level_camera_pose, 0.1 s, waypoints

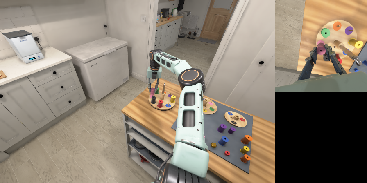R 118 601 724, 1 100 0, 99 -1 -14, 32. Base. Camera 1581, 0 65 76, 100 0 0
R530650431501600500599499486032 B500500500

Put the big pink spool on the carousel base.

R529657431501600500599499485028
